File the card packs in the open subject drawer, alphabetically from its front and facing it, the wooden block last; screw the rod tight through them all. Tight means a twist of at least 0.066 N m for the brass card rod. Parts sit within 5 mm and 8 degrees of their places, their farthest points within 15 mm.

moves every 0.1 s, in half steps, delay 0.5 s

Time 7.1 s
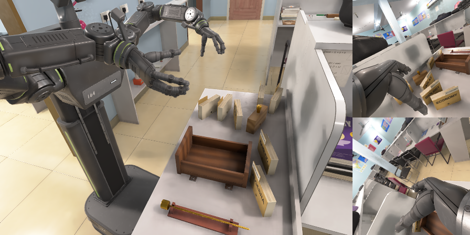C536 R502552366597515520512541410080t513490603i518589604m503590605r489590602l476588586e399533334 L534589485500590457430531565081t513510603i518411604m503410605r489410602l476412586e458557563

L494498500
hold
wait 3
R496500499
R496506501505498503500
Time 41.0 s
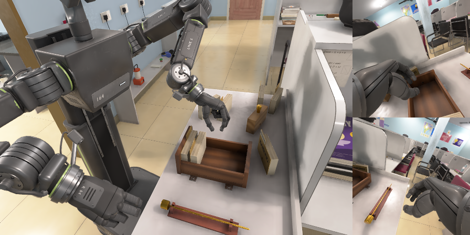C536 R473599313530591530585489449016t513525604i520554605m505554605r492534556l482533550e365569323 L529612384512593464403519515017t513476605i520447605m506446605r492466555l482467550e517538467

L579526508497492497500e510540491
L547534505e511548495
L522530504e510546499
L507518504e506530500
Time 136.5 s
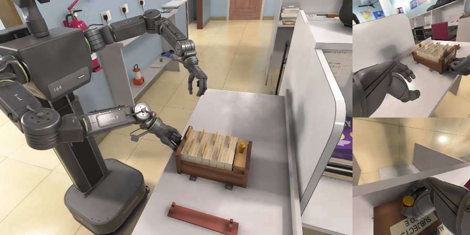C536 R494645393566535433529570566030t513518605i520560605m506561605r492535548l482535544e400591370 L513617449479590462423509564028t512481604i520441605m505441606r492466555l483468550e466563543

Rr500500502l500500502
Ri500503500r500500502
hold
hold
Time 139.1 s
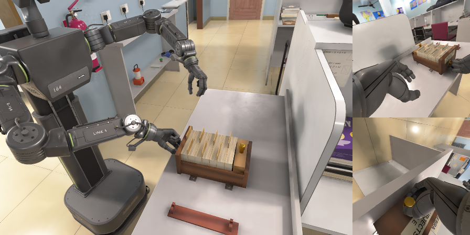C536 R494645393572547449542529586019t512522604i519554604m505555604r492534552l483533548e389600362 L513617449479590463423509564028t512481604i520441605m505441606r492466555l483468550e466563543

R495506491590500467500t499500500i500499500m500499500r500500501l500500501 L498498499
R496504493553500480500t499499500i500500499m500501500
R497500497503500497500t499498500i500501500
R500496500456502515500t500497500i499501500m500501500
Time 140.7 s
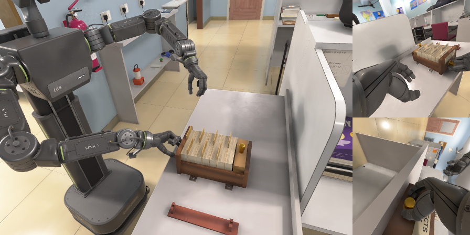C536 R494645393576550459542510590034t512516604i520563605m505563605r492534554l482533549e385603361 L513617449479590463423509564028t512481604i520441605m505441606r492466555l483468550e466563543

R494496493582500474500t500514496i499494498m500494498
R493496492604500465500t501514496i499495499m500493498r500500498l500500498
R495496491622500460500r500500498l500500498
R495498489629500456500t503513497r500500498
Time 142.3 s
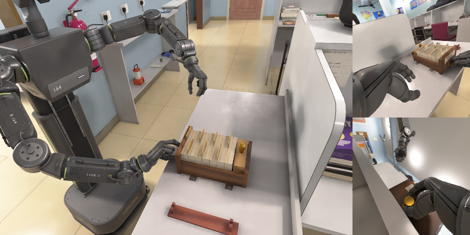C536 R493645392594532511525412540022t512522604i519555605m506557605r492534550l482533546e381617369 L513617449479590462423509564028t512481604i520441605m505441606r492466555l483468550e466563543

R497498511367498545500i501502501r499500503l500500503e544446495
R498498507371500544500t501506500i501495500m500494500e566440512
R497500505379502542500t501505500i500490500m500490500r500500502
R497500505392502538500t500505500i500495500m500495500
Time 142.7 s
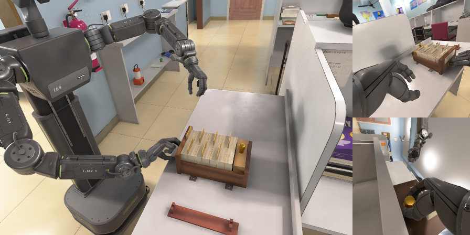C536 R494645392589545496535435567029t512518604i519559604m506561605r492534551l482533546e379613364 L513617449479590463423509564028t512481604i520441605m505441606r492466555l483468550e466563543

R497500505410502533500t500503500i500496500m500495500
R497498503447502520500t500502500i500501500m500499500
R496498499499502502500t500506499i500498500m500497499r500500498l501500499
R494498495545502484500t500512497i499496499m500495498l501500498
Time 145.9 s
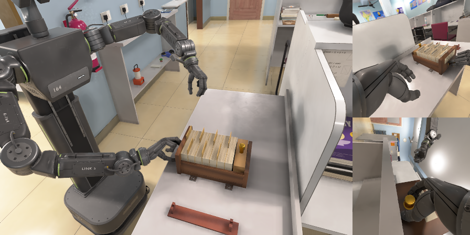C536 R494646392587548490538446575041t512509605i520564606m505563605r492533555l482533549e379610362 L513617449479590463423509564028t512481604i520441605m505441606r492466555l483468550e466563543

R499500502434502524500t500505500m500495500
R498498501481502508500t500502499m500499499
R497498497531502491500t500507498i500497499m500497498
R494496493572500477500t500513496i500495498m500495498r500500498l501500498
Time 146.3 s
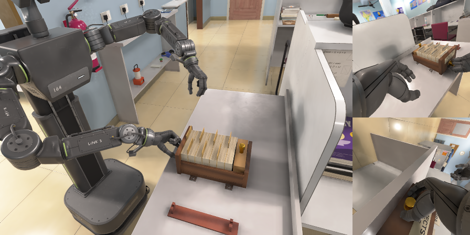C536 R494646392575549456542514589037t513512605i520561606m505562605r492533555l482533550e387602362 L513617449479590463423509564028t512481604i520441605m505441606r492466555l483468550e466563543

R494496493599500467500t501514496i499494498m499493498
R493496492615500460500t501514496i499494498m499492498r500500497
R493496490627500456500l500500498
R492496488632500453500t502514496r500500498
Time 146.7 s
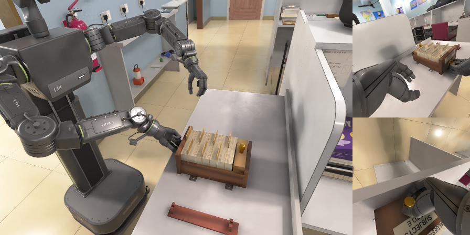C536 R494645392568534434535564569022t513521605i520555606m506557606r492533555l482533550e396597368 L513617449479590462423509564028t512481604i520441605m505441606r492466555l483468550e466563543

R494498485632502453500r500500498l500500498
R493500483624502455500
R492502486613502460500t501509498i500497499m500495498
R492502488597500467500t500502500i500499500m500498500r500500501l500500501
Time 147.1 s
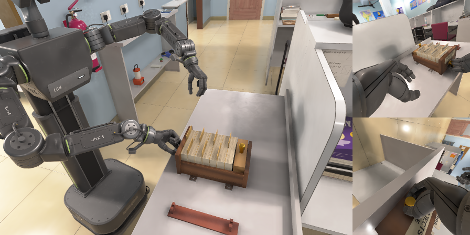C536 R494645392574550456542516589019t512523604i519553605m505557605r492533553l483533548e386604362 L513617449479590463423509564028t512481604i520441605m505441606r492466555l483468550e466563543

R493504490568500476500t499499500i499500500m499500500
R494500493519502492500t499498500i499500500m500501500
R495498497469502509500t499497499i499500499m500501499
R498496501430502525500i500500499m500502499
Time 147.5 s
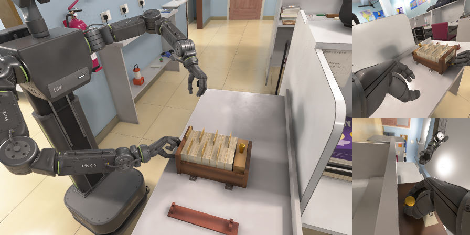C536 R494645392588547494536440571018t513524604i520553605m505557605r492533550l482533546e380609362 L513617449479590462423509564028t512481604i520441605m505441606r492466555l483468550e466563543

R499496502403500533500t499494500i500506499m500506499r500500501l500500501
R500496506385500540500t500494501i500507500m500505500r500500502
R499496511373498544500m500502500r500501503l500500501
R499496511369498545500i500502501m500501501l500500501
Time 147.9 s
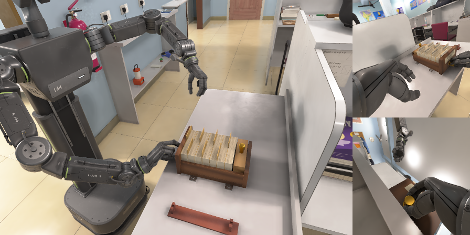C536 R494645392594531511525411539023t513523604i520557606m505559606r492533551l482533546e382616369 L513617449479590462423509564028t512481604i520441605m505441606r492466555l483468550e466563543

R498498509369500545500t500505500i500496500m500497500r499501502l500500503
R500500506377502543500t500506500i500490500m500495500
R499498504389502539500t500506500i500495500m500495500r500500501
R497498505406502534500t500505500i500495500m500495500
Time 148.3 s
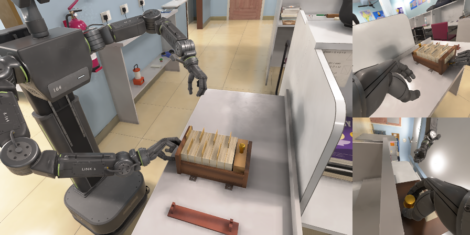C536 R494645392587548490538446575033t512517604i520562605m505563605r492533552l482533547e379610362 L513617449479590463423509564028t512481604i520441605m505441606r492466555l483468550e466563543

R497498503432502524500m500495500
R496500501481502508500i500499500m501500500
R495498497531502491500t500507498i500497499m500498499r500500498l501500498
R494498493572500477500t501513496i499495498m500495498
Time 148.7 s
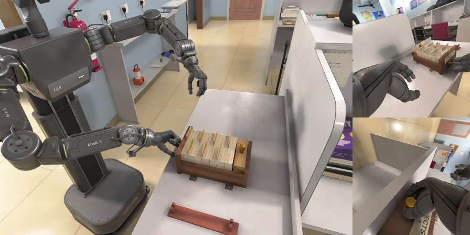C536 R494646392574547452542524588029t512519605i520560605m505561605r491534555l482533550e387603363 L513617449479590463423509564028t512481604i520441605m505441606r492466555l483468550e466563543

R494498493599500467500t501514495i499494498r500500497l501500498
R493498492615500460500t502514496i499493499m500492498l500500498
R493496492627500456500r500500498l500500498
R492498488633500455500r500500498l500500498
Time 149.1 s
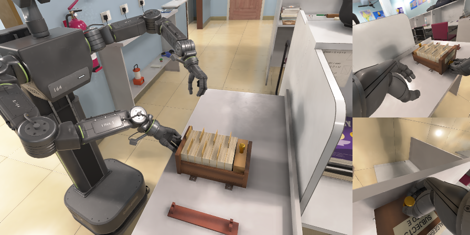C536 R494645392568533434535564569022t513522605i520555605m505558605r492534556l482533550e396598368 L513617449479590462423509564028t512481604i520441605m505441606r492466555l483468550e466563543

R494500485633502455500t503513496i500496498m499494497r500500498l500500498
R493500483627502456500t503512497i500497499m499495498r500500498
R494502485613502460500t502507498i500497499m500496498
R492504488596502465500t499501500i499498500m500498500r500500501l500500501
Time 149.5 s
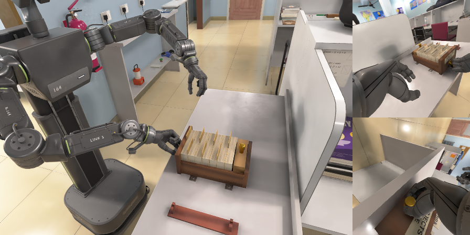C536 R494645392574550455542516589019t512524604i519553605m505557605r492534553l483533548e385604362 L513617449479590463423509564028t512481604i520441605m505441606r492466555l483468550e466563543

R493504492568502476500t498498500i499500500m500501500
R494502493519502492500t498497500i499501500m500501500
R497498497469500509500t499497500i499501500m500501500
R498496501430500523500t499496500i499501500m500502500
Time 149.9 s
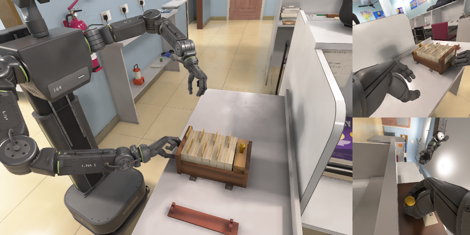C536 R494645392588547494537440571019t513524604i520554605m505558605r492534550l482533545e381609362 L513617449479590462423509564028t512481604i520441605m505441606r492466555l483468550e466563543

R499494504403500533500t500493500i500507499m500506500r500500501l500500501
R500494506385500540500i500507499r500500502
R499496511373500544500t501496500m500505500r500500503l500500501
R499496511367498545500i500501500r500500502l500500501
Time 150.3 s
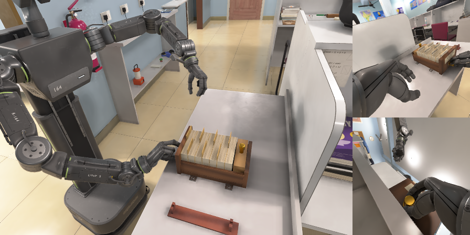C536 R494645392594531511525411539023t512522604i520557606m505560605r492534551l482533546e383615369 L513617449479590462423509564028t512481604i520441605m505441606r492466555l483468550e466563543

R499498511369498545500t501505500i500496500m500497500r500500502l500500503
R500498506377500543500i500490500m500489500
R499500504389502539500i500496500
R499500502405504532500t500504500i500496500m500495500
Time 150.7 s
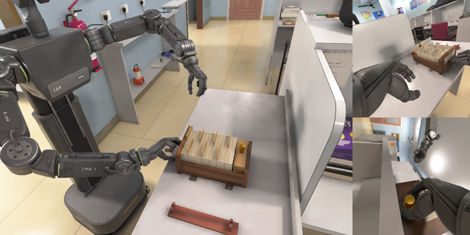C536 R494645392587548491538446575034t512516604i519563605m506563605r492534552l482533547e380609361 L513617449479590463423509564028t512481604i520441605m505441606r492466555l483468550e466563543

R496498501432502524500i500497500m500497500
R496498499481502508500t500503500m499500500
R495498497531502491500i501500500m500497499
R494496493572500477500t500508498i500498499m500495498r500500498l501500498
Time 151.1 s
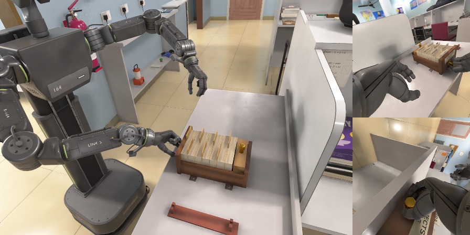C536 R494646392574547453541524588030t513518604i519560605m506561605r492534555l482533550e386604363 L513617449479590463423509564028t512481604i520441605m505441606r492466555l483468550e466563543

R493496492599500467500t501513496i499496498m500492497
R493496492615500460500r500500497l501500498
R493496490627500456500t502513497i500495500m499490497l500500498
R494498487632502453500i500496500r500500498l500500498
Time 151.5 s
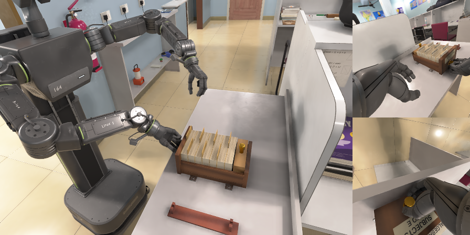C536 R494645392568534434535564569022t513521604i519555605m505557606r492534555l482533550e395599368 L513617449479590462423509564028t512481604i520441605m505441606r492466555l483468550e466563543

R493498483632502453500r500500498l500500498
R493500483627504456500m500492497r500500498l500500498
R493502483615502460500t501508498i500498499m500494498l500500499
R494504485596500465500t499501500i500499500m500498500r500500501l500500501
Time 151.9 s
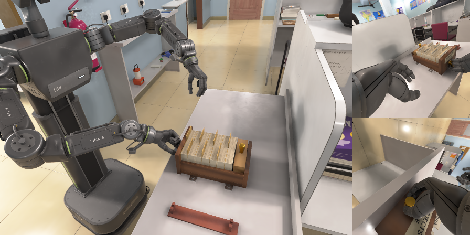C536 R494645392574550456542517589019t512523604i519554604m505556605r492534553l483533548e385605363 L513617449479590463423509564028t512481604i520441605m505441606r492466555l483468550e466563543

R494504487574500474500t499499500i500499500m499500500
R495504491545500484500t499498500i499500500m499500500
R496502493t499497499i499500499m499501499
Rt499497499i499501499m500501499
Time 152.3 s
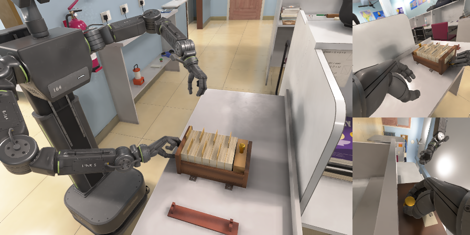C536 R494645392587549490538448576019t513524604i520553605m505557606r492534551l482533546e381608361 L513617449479590462423509564028t512481604i520441605m505441606r492466555l483468550e466563543

Rt499493500i500505499m500506499r500500501l500500501
Rt500492501i500506500m501505500r500500502
Rt500490501i500506500l500499502
R497502497500502500500i500502501r500500502
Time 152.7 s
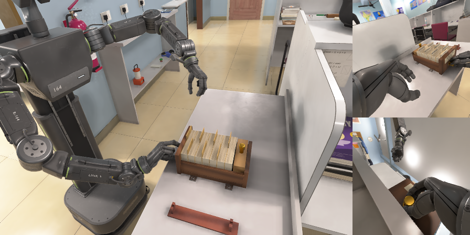C536 R494645392595529513523409535022t513522604i520556606m505559606r492534551l482533547e384615369 L513617449479590462423509564028t512481604i520441605m505441606r492466555l483468550e466563543

R498502499483502505500t500489500i500501500m500502500
R498502501460500514500t500488500r499500502l500500501
R498500501432500524500t500487500e486454452
R499498502411500530500t500487501m500502501
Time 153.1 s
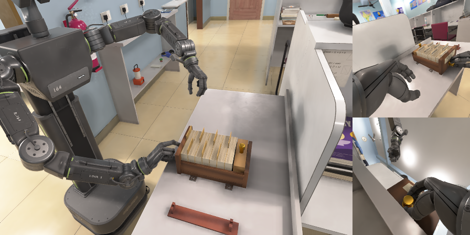C536 R494645391595528514522408532028t512521604i520561605m505562605r492533552l482533547e384616370 L513617449479590462423509564028t512481604i520441605m505441606r492466555l483468550e466563543

R499498504392500538500
R501498510377498543500
R500498513369498545500t501498500
R499498511367498545500t501500499i500499500m500501501
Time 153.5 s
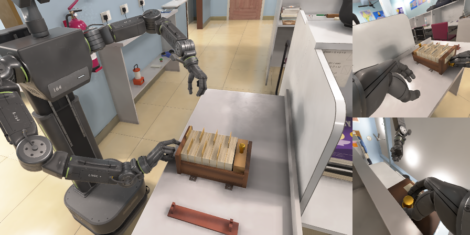C536 R494645392595530511524410537032t513519604i520564605m505563605r492533554l482532549e383614368 L513617449479590462423509564028t512481604i520441605m505441606r492466555l483468550e466563543

R500498506373500544500t500507500i500494501m500496501
R499498504381502541500t500513500i500491501m500495500
R499496502398502534500t500513500i500495500m500494500
R499498502417502529500t500512500i500496500m500494500
